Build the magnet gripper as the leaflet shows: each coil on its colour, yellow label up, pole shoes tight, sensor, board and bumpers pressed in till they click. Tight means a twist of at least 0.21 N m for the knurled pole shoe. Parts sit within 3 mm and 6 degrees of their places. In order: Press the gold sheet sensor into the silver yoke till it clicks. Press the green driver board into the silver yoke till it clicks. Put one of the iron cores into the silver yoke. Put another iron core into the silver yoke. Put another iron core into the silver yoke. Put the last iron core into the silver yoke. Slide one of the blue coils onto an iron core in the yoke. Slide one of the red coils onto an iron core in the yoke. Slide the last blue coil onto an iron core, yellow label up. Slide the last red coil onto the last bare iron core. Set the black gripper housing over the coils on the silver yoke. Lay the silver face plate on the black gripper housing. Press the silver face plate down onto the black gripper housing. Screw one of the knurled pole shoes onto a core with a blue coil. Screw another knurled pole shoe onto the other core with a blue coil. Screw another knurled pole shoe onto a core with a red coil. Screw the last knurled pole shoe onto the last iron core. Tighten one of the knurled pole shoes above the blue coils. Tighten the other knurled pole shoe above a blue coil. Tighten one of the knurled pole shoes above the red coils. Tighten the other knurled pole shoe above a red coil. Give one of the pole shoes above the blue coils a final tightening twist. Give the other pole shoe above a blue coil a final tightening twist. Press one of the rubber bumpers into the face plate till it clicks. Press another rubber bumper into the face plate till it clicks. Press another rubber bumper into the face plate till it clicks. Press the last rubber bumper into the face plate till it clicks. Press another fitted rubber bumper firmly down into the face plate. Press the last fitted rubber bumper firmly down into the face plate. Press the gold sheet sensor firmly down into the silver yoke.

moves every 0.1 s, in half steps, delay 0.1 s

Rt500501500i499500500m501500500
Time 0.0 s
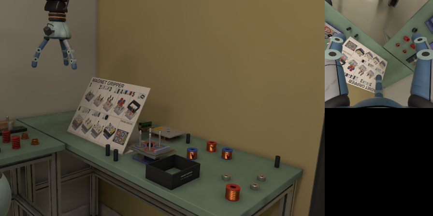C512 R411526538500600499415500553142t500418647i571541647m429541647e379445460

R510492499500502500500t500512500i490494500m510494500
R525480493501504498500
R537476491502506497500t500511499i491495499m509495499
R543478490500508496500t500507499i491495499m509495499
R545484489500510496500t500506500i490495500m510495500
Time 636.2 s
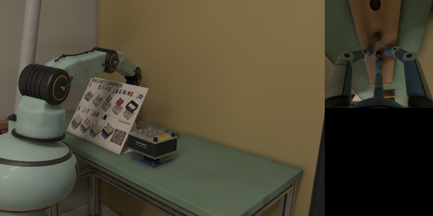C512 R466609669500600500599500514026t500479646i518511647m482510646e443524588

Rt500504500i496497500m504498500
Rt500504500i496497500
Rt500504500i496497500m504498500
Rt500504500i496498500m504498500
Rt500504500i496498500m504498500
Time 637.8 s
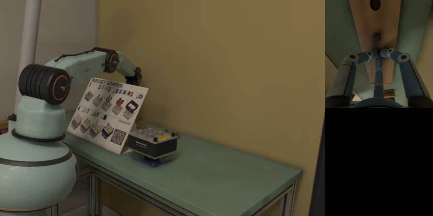C512 R466608669500600500599500514009t500487646i511506646m489506646e443524588

R500478500
R500484500
hold
hold
R500480500
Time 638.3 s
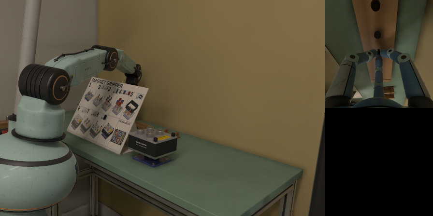C512 R466605669500600500599500514009t500487646i511506646m489506646e443521588

R500456500
R498436499
R501424498
R506410494
R515402486
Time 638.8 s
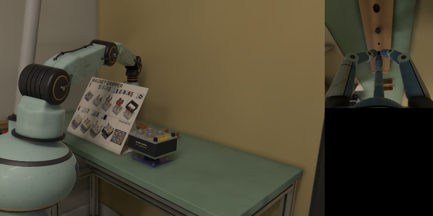C512 R466590669500600500599500514009t500487646i511506646m489506646e442512586

R534416469498502499500
R552436449t500511494i486491491m514492491
R565462438
R573482431i485491491
R576496430t500512493i484490490m515491490
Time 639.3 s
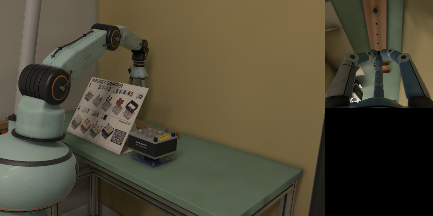C512 R479572657500600500599500513009t500488646i511506646m489506646e449495575

R577500429
R577500429
R577500429t500512494
R576500426
R576498426
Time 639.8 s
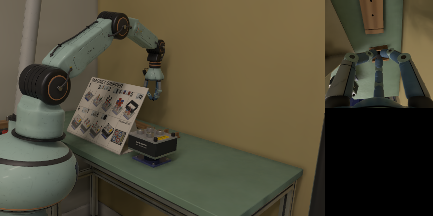C512 R500572637500600500599500513009t500488646i511506646m489506645e459486564

R574498427
R572500426
R568500421
R562500415
R555500411
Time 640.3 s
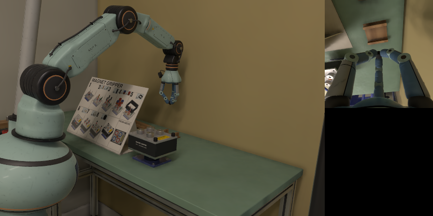C512 R520572616500600500599500513009t500487646i511506646m489506645e466481553

R546500407
R535500402
R520500399t500513493i482491489m516490490
R503500398498502499500t500514492i482490488m516490489
R487498401t500515492i481490488m517489489
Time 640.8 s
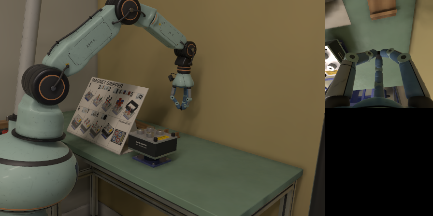C512 R529572589500600501599500513009t500487646i511506646m489506645e467471538

R469498404498502499500
R453500409500504500500
R440500415
R433500419497504501500
R430500424497504501500
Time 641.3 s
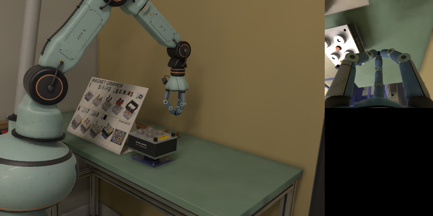C512 R517572564501600501599499510008t500488646i510506646m489506646e455458525

R428500427
R423500429499504502500
R421498432
R415498443499504502500
R411502459
